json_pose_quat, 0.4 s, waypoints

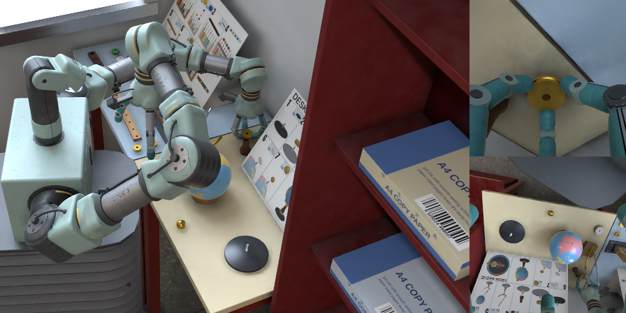R 252 7 427, 0 0 -100, 0 100 0, 142, tips 0 -82 147, 71 41 147, -71 41 147. L 554 416 25, 0 0 -100, -9 100 0, 35, tips 0 23 147, 22 -13 146, -24 -14 147. Base. Camera 243 -1192 1533, 12 70 -70, 99 -11 7
{"right": {"position": [0.252, 0.007, 0.427], "rotation": [0.002, -0.002, -1.000, 0.001], "gripper": 0.142, "thumb": [0.000, -0.082, 0.147], "index": [0.071, 0.041, 0.147], "middle": [-0.071, 0.041, 0.147]}, "left": {"position": [0.554, 0.416, 0.025], "rotation": [0.000, 0.043, -0.999, 0.000], "gripper": 0.035, "thumb": [0.000, 0.023, 0.147], "index": [0.022, -0.013, 0.146], "middle": [-0.024, -0.014, 0.147]}, "base": [0.000, 0.000, 0.000]}

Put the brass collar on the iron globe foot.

{"right": {"position": [0.251, 0.007, 0.427], "rotation": [0.001, -0.002, -1.000, 0.000]}, "left": {"position": [0.552, 0.393, 0.119], "rotation": [0.004, 0.021, -1.000, 0.000], "gripper": 0.020, "thumb": [0.000, 0.013, 0.143], "index": [0.011, -0.006, 0.141], "middle": [-0.010, -0.006, 0.141]}}
